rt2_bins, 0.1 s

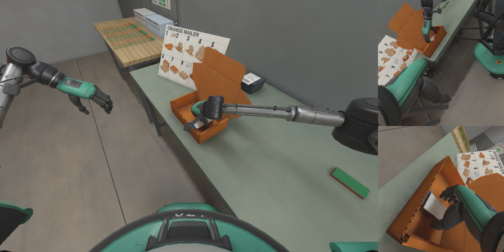R 505 -60 875, 17 -25 -95, 83 55 1, 70, tips 15 4 124, 21 89 126, 4 89 125, -13 90 122, -28 91 109. L 470 371 973, -1 -1 -100, -9 100 -1, 70, tips 14 -4 125, 21 -90 126, 4 -89 126, -13 -90 122, -27 -90 109. Base. Head 0 48. Camera 112 0 1339, 61 0 -79, 0 -100 0

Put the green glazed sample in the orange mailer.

0 127 128 147 128 128 128 67 128 128 128 128 128 128 128 128 128 128 128 128 128 128 128 128 128 128 128 128 128 68 128 128 128 128 128 128 128 128 128 128 128 128 128 128 128 128 128 128 128 128
